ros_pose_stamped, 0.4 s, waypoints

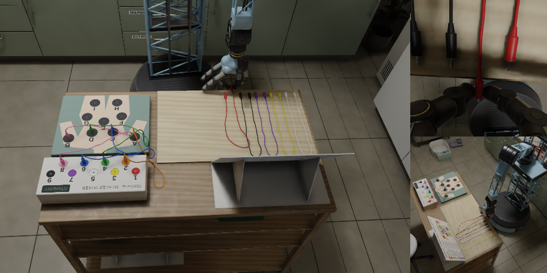R 577 161 808, 0 0 -100, -12 -99 0, 9, tips 0 -17 176, 30 125 157, 0 16 179, -30 125 157. Base. Camera 1691 -246 1970, -58 16 -80, 19 98 6
pose: {position: {x: 0.5772, y: 0.1611, z: 0.8081}, orientation: {x: -0.998, y: 0.058, z: 0.001, w: 0.001}}
gripper: {position: 0.0089}
thumb: {thumb_x: 0.0000, thumb_y: -0.0167, thumb_z: 0.1761}
index: {index_x: 0.0303, index_y: 0.1245, index_z: 0.1570}
middle: {middle_x: 0.0000, middle_y: 0.0155, middle_z: 0.1786}
ring: {ring_x: -0.0303, ring_y: 0.1247, ring_z: 0.1567}
base: {forward: 0.0000, left: 0.0000, turn_left: 0.000}

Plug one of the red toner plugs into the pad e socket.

pose: {position: {x: 0.5734, y: 0.1616, z: 0.8069}, orientation: {x: -0.998, y: 0.063, z: -0.007, w: -0.002}}
gripper: {position: 0.0000}
thumb: {thumb_x: 0.0000, thumb_y: -0.0107, thumb_z: 0.1731}
index: {index_x: 0.0303, index_y: 0.1133, index_z: 0.1656}
middle: {middle_x: 0.0000, middle_y: 0.0033, middle_z: 0.1737}
ring: {ring_x: -0.0303, ring_y: 0.1135, ring_z: 0.1653}
base: {forward: 0.0000, left: 0.0000, turn_left: 0.001}
